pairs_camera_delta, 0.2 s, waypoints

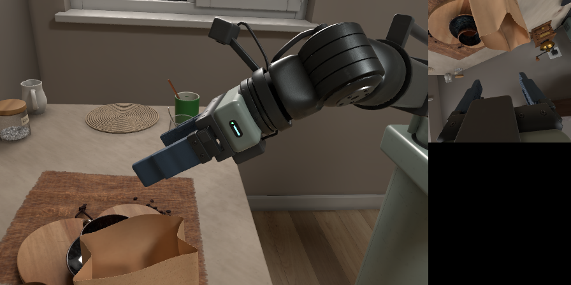R -61 14 435, -85 41 33, -18 35 -92, 84. Camera 519, 6 -88 -47

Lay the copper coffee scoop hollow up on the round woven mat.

position x=+1 y=-18 z=+55 rotation rx=-13.2 ry=+6.8 rz=+3.7 grip=-40
